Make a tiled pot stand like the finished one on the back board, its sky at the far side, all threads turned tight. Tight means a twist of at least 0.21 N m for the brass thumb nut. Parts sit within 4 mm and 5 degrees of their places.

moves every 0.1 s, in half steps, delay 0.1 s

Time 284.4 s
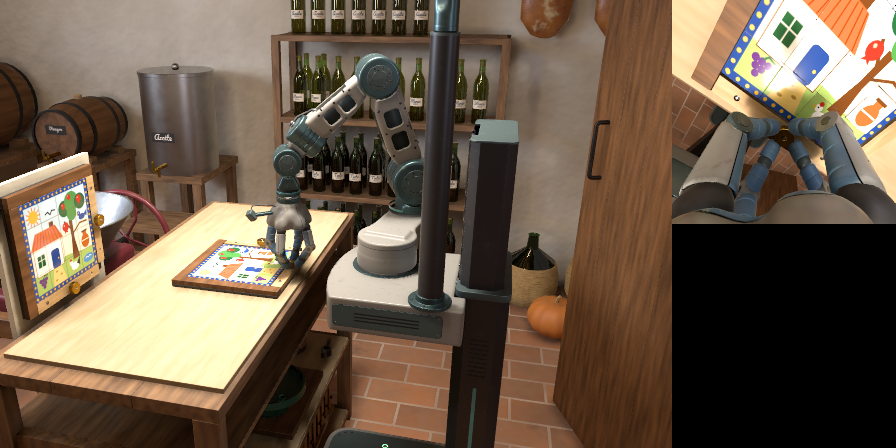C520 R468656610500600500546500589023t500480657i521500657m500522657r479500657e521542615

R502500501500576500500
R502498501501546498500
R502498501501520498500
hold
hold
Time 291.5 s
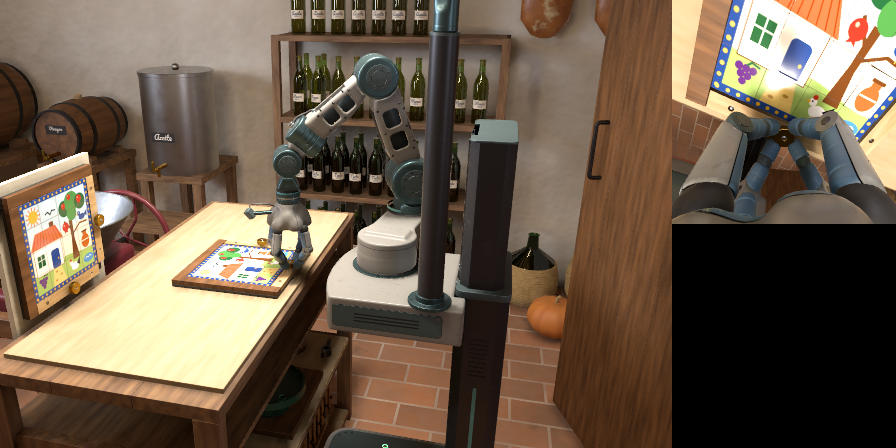C520 R468657610500600500563500578023t500479657i521500657m500521657r479500657e521542615

R502500501500562500500
R502500501500532500500
R502500501500512500500
hold
hold
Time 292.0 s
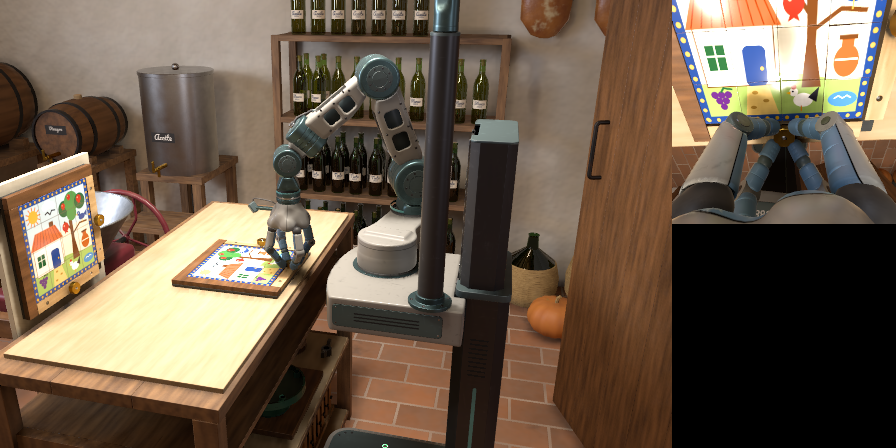C520 R468657610500600500588500547023t500479657i521500657m500521657r479500657e521542615

R500500500500496500500t500511495i484500492m500483491r518500491
R500500500500490500500t500504499i494500498m500494498r506500498
R502500501502472501500t500499500i501500500m500501500r499500500
R502500501502448501500t500497500i503500500m500503500r497500500
R500500500501418498500t500495499i505500499m500505499r495500499
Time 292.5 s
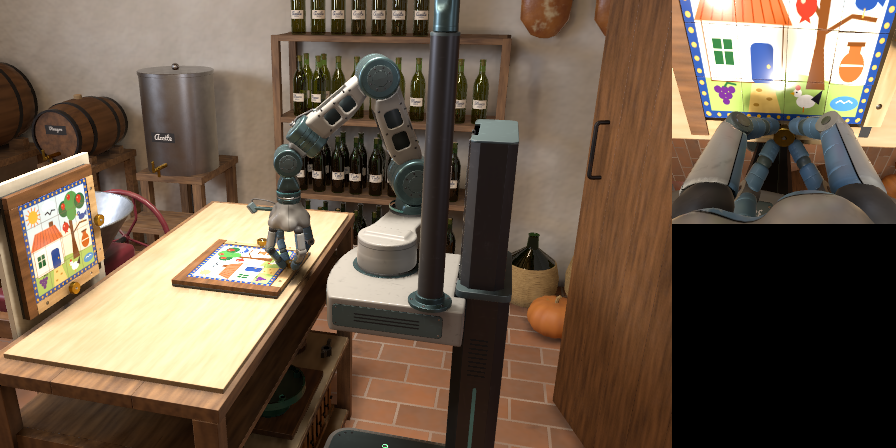C520 R468656610499600500581501559026t500478658i523500657m500523658r477500658e521542615

R500500500501396498500t500493500i507500500m500507500r493500500
R500500500500386500500i505500500m500505500r494500500
R500500500500384500500t500498500r497500500
R500500500500382500500
R500500500500382500500e499500502
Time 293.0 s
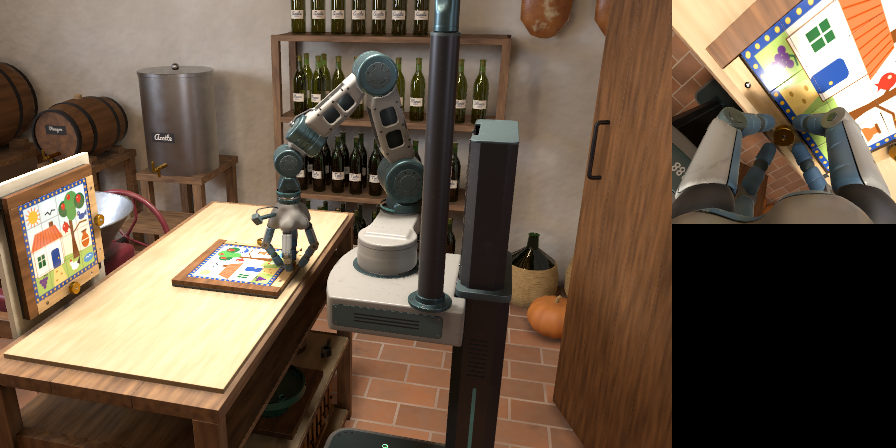C520 R469656610500600500496500600039t500471657i529500657m500529657r471500658e520541617

R500500500500384500500
R500500500500384500500
R497500500500382500500
R500500500501382498500
R501500498501384498500
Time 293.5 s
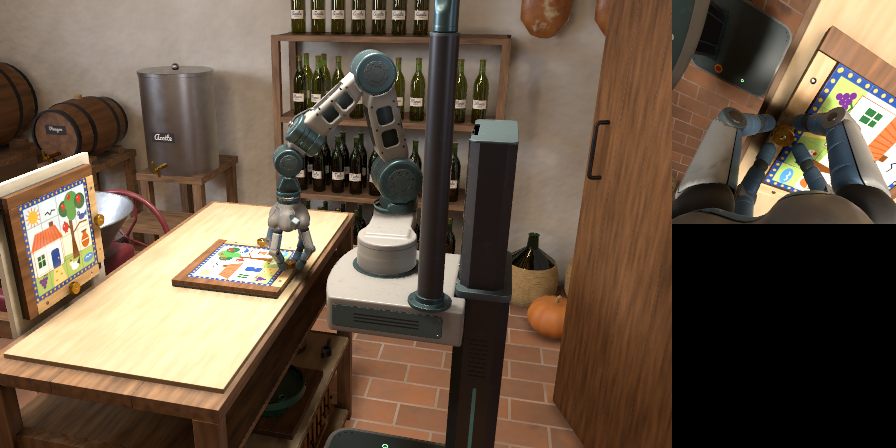C520 R468657610500600500410500544039t500471657i529500657m500529657r471500658e519540618

R500500500500384500500
R500500500500384500500e504502498
R500500500500384500500
R500498500500382500500
R497500500500382500500
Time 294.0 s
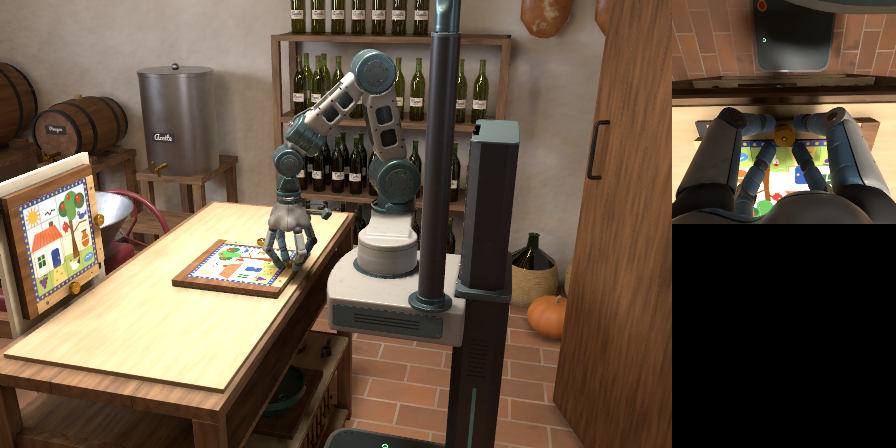C520 R469656610500600500419500442039t500471657i529500657m500529657r471500658e518540618

R500500500502384501500e504502495
R503500500502384501500
R503500500500384500500
R497500500500382500500e501502498
R497500500500382500500
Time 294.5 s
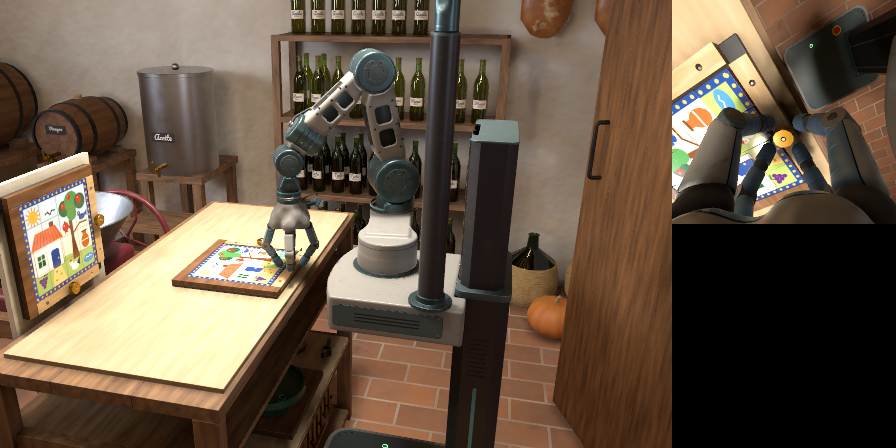C520 R468657610500600499513499401039t500471657i529500657m500529657r471500658e518540618

R503498500502384501500
R498500499502384501500
R500500500500388500500
R503500500500410500500
R500500500500436500500
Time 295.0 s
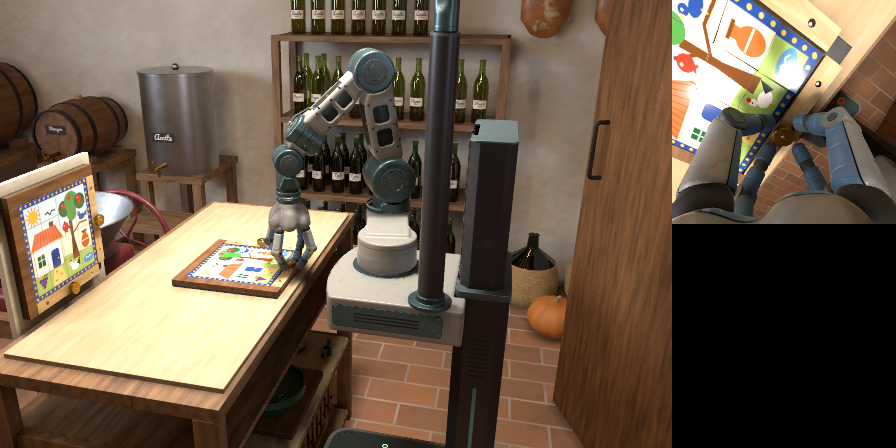C520 R469656610500600500592500462039t500471657i529500657m500529657r471500658e518539619

R497500500500466500500
R500500500
hold
hold
R500500500500502500500t500504500i496500500m500496500r505500500
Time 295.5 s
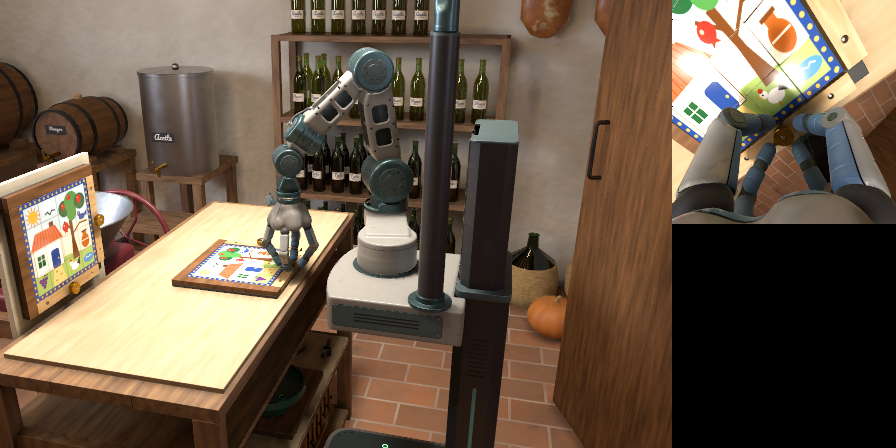C520 R468656610500600500598500482039t500471657i529500657m500529657r471500658e518539619

R499500502500504500500
R500500500500506500500t500504500i496500500m500496500r505500500
R500500500500510500500t500504500i496500500m500496500r505500500
R500500500500526500500t500504500i496500500m500496500r505500500e506504495
R500500500500546500500t500505500i496500500m500496500r505500500
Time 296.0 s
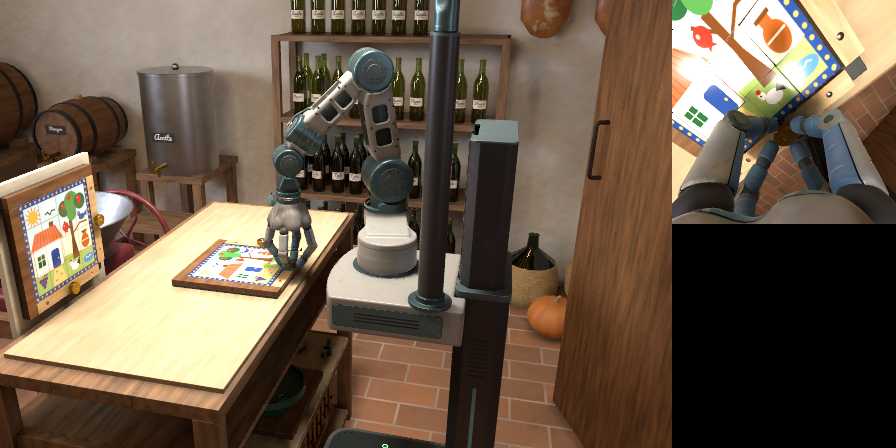C520 R468656610500600500597500476029t500477657i524500657m500524657r477500658e518539619

R502500501500576500500t500499500i496500500m500501500r500500499
R500500500500602500500t500505497i493500497m500493497r509500496
R500500500500614500500t500511494i485500492m500485492r518500491
R500500500500616500500t500515492i479500488m500478488r524500487
R500500500500616500500t500514493i480500489m500479489
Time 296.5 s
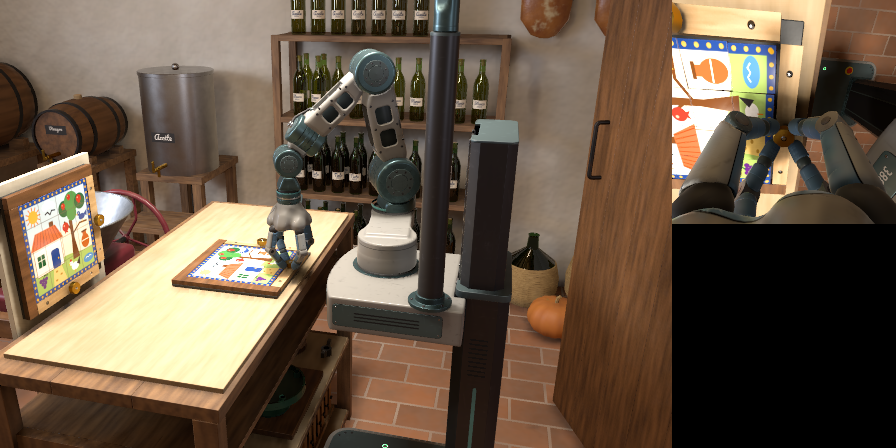C520 R468657610500600500548500412024t500479656i521500657m500522656r479500657e518540618

R500498500500616500500t500513494e508506493
R500498500500616500500
R500498500500616500500
R500498500498614499500
R500498500500614500500
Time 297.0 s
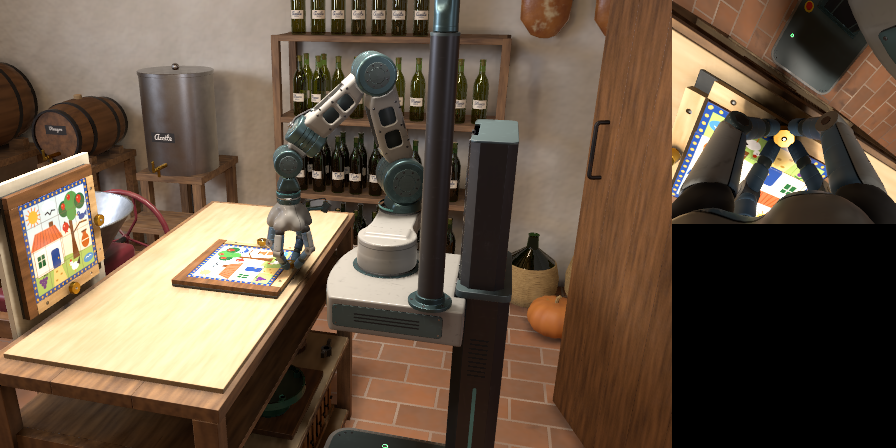C520 R468657610500600500446500416023t500479656i521500656m500521656r479500657e519541617

R500498500500616500500
R500498500500616500500e509506492
R500498500500616500500
R500498500499616502500
R499498502499616502500
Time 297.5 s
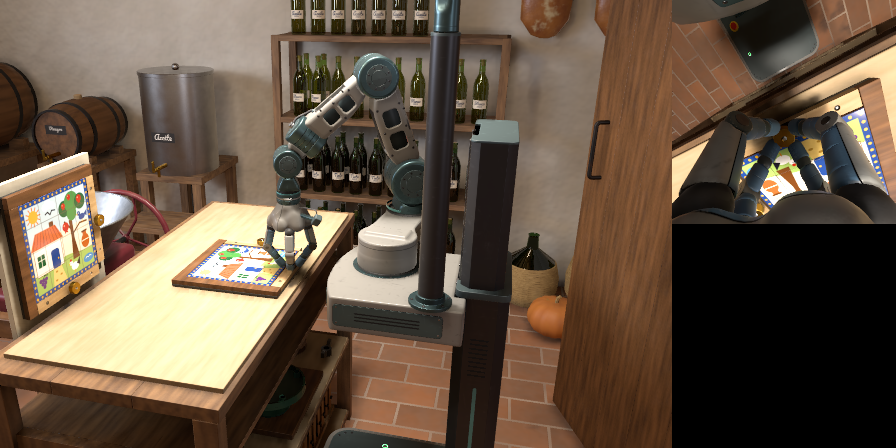C520 R468657610500600501400500506023t500479656i521500656m500521656r479500657e520542615

R500498500500616500500
R500498500500616500500e496498505
R499498502500614500500
R499498502499614502500
R502498501499616502500
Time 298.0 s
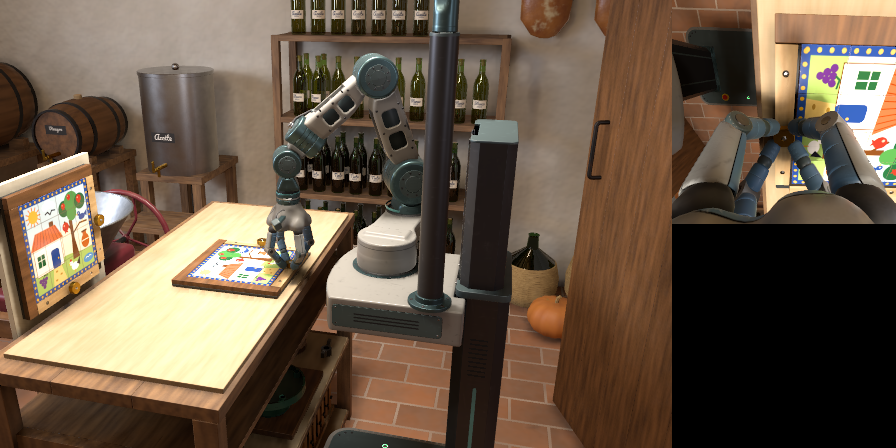C520 R468657610500600500456500590023t500479656i521500656m500521656r479500657e520542616

R500498500500616500500
R500498500500616500500e499498502
R502498501500616500500
R502498501500612500500
R502498501500590500500
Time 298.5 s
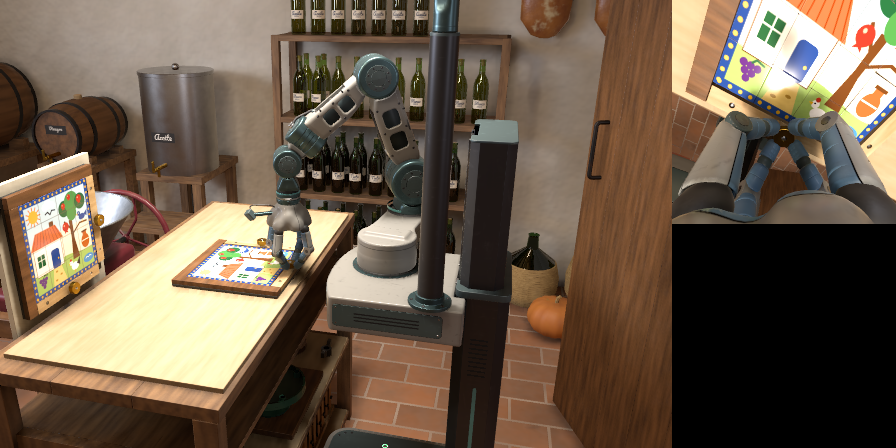C520 R468657610500600500557500582023t500479656i521500656m500521656r479500657e521542615

R500498500500562500500i480500489m499480490
R500498500500532500500
R502498501500512500500
Rt500510495i483500491m499484492r520500490
Rt500508497i486500493m499487494r516500492
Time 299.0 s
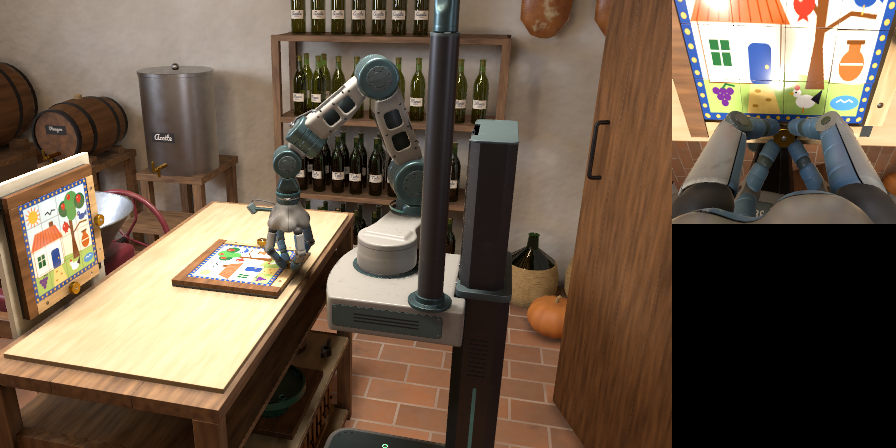C520 R468657610500600500585500553023t500479656i521500656m500521656r479500657e521543615

Rt500507497i489500494m499489495r513500494
R500498500500496500500t500503499i496500498m500496498r505500498
R500500500500492500500t500499500i501500500m500501500r499500500
R500500500500472500500t500497500i503500500m500503500r497500500
R502500501500448500500t500495500i504500500m500504500r495500500
R500500500500420500500
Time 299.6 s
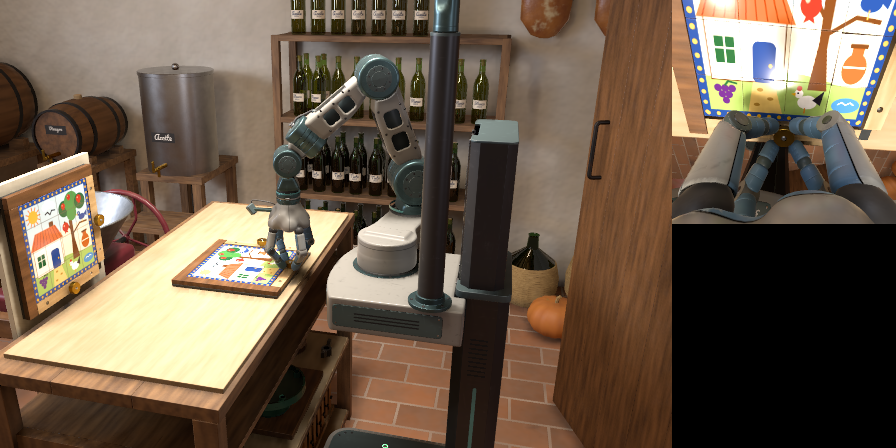C520 R468657610500600500579500561027t500477657i523500657m500523657r477500658e521542615

R500498500500396500500t500498500i503500500r496500500
R500498500500384500500t500499500i503500500m500502500
R500500500500382500500t500498501m500502501r498500500
R498500499500384500500i502500501
R500500500500384500500m500502501
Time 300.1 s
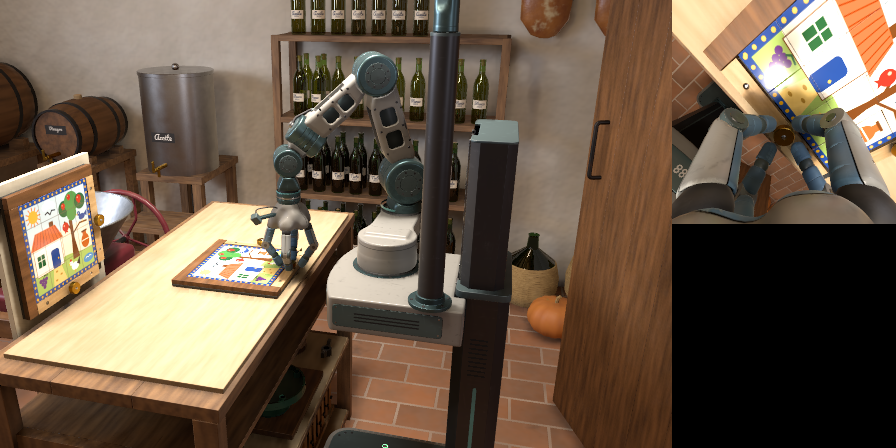C520 R468657610500600500500500600035t500473657i528500657m500527657r472500658e520541617

R500500500500384500500t500499500m500501500
R500500500500382500500e500500500
R500500500500382500500
R501500498500384500500
R500500500500384500500
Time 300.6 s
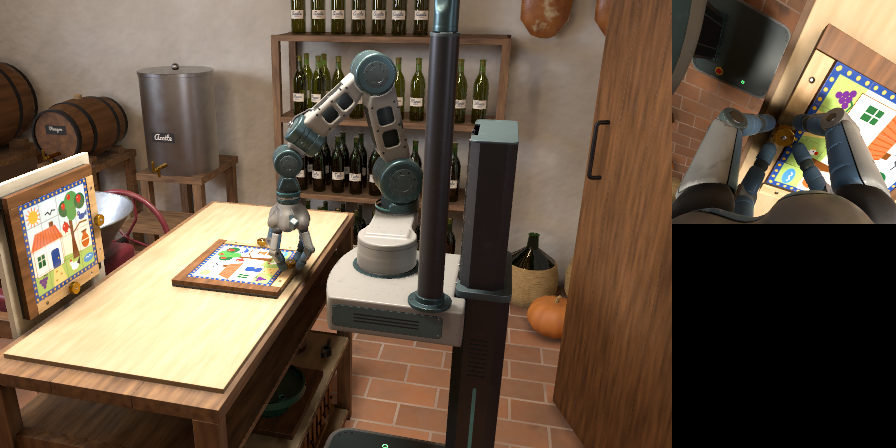C520 R469657610500600500412500547039t500471658i529500658m500529657r471500658e519540618

R499500502500384500500
R500500500502384501500e502502497
R498498499502382501500
R501498498500382500500
R500500500501384498500
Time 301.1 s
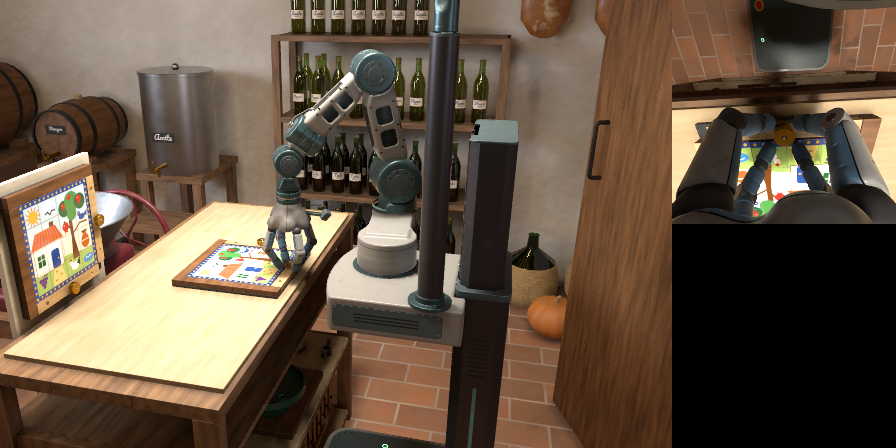C520 R468656610500600500417500444039t500471658i529500658m500529657r471500658e519540618

R499500502500384500500e502502497
R500500500500384500500
R503500500502384501500
R497500500502382501500e504502498
R500500500500382500500
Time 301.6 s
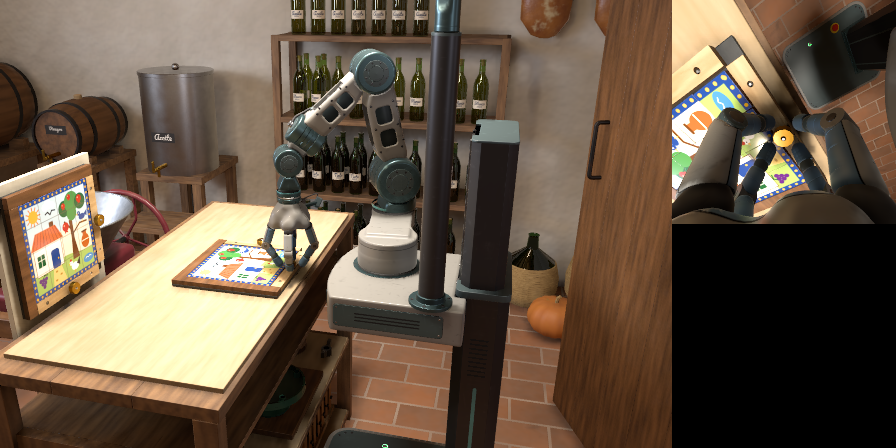C520 R468657610500600500509500400039t500471658i529500658m500529657r471500658e518540618

R503498500500384500500
R497500500500384500500
R499500502500388500500
R503500500500410500500
R501500498502436501500
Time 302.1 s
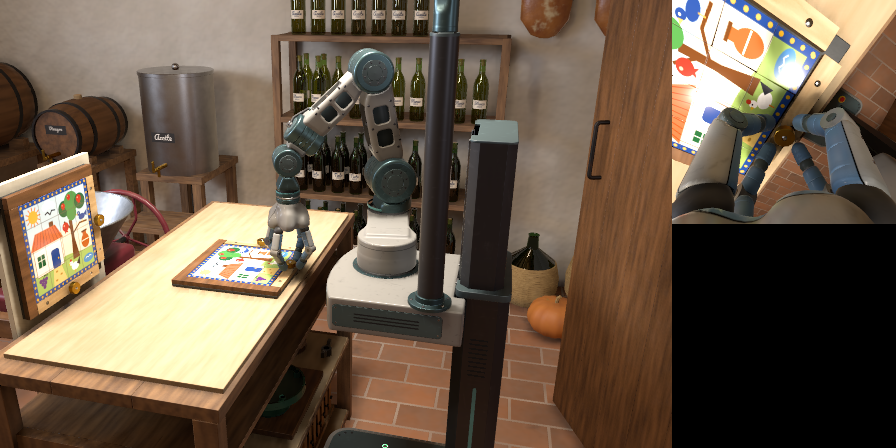C520 R468656610500600500592500460039t500471658i529500658m500529657r471500658e518539619

R498500499502466501500
hold
hold
R500500500500504500500t500505500i494500500m500495500r505500500
hold
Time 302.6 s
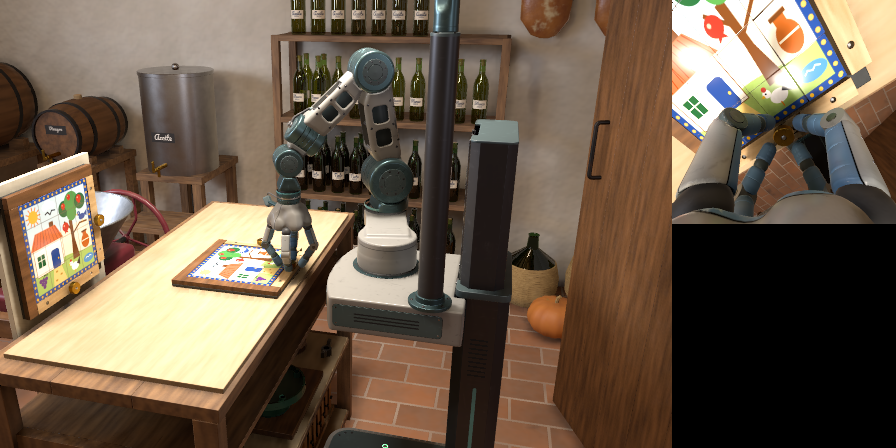C520 R468656610500600500599500489039t500471658i529500658m500529657r471500658e518539619

R500500500500506500500t500505500i494500500m500495500r505500500
R500500500500510500500t500505500i494500500m500495500r506500500
R500500500500526500500t500505500i494500500m500495500r505500500
R500500500500546500500t500501499i497500499m500498499r502500499
R500500500500576500500t500512493i480500489m500481490r519500490e506504495
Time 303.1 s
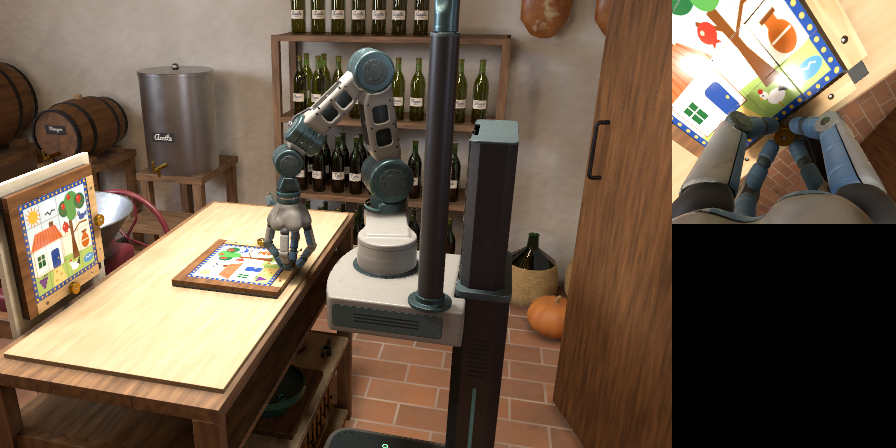C520 R468656610500600500598500479027t500477658i523500659m500523658r477500658e518539619

R500500500500602500500t500523486i464500476m500465477r535500477
R500500500500614500500t500530481i456500465m500456467r544500466
R500498500500614500500i457500466m500458467
R500498500499614502500t500528482
R500498500499616502500
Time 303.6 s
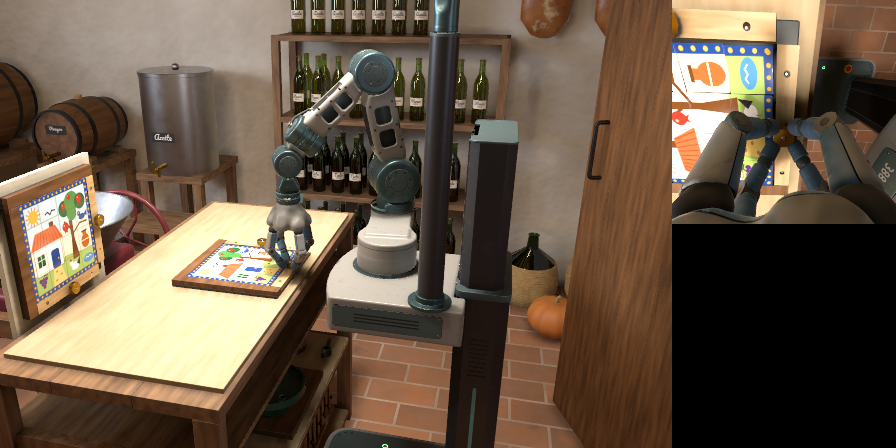C520 R468657610500600500545500411022t500480656i520500657m500521657r479500657e518540618

R500498500500616500500m500458468e508506493
R500498500500616500500
R500498500500616500500
R500498500500616500500
R500498500500616500500
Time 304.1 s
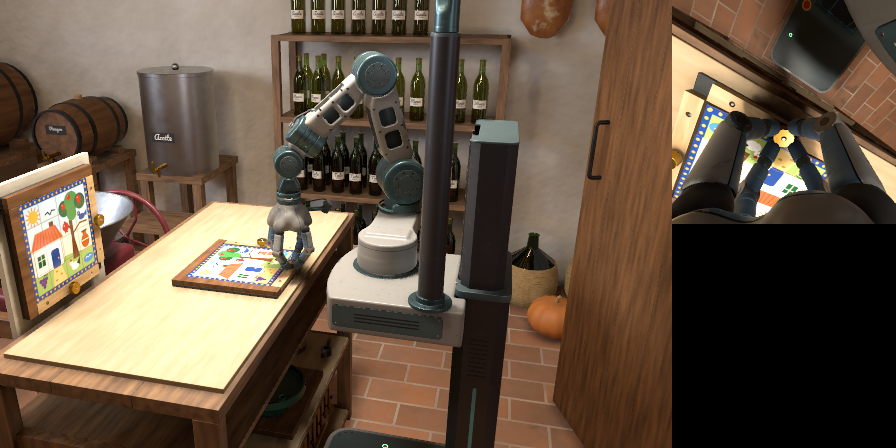C520 R468657610500600500444500417022t500480656i520500657m500521657r479500657e519541617

R500498500500616500500e506506492
R499498502500616500500
R500498500500616500500
R499498502500614500500
R502498501499614502500
